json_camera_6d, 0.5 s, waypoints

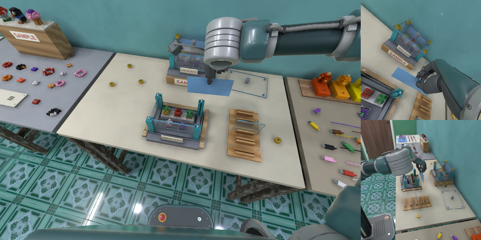R 100 -137 515, 6 51 86, 20 -85 49, 0, tips 15 41 124, 24 54 125, 6 54 125, -10 42 56, -22 41 52. Base. Head 2 57. Camera 541, 0 -55 -84
{"arm": {"position": [0.100, -0.137, 0.515], "rotation": [-0.977, -0.146, 0.154, 0.204, -0.845, 0.494], "gripper": 0.000, "thumb": [0.015, 0.041, 0.124], "index": [0.024, 0.054, 0.125], "middle": [0.006, 0.054, 0.125], "ring": [-0.010, 0.042, 0.056], "little": [-0.022, 0.041, 0.052]}, "base": [0.000, 0.000, 0.000], "head": [0.038, 0.991]}

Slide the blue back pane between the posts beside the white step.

{"arm": {"position": [-0.001, -0.136, 0.497], "rotation": [-0.977, -0.131, 0.167, 0.196, -0.856, 0.478], "gripper": 0.000, "thumb": [0.017, 0.058, 0.117], "index": [0.022, 0.045, 0.122], "middle": [0.005, 0.047, 0.122], "ring": [-0.011, 0.042, 0.056], "little": [-0.021, 0.040, 0.052]}, "base": [0.000, 0.000, 0.000], "head": [0.036, 0.991]}
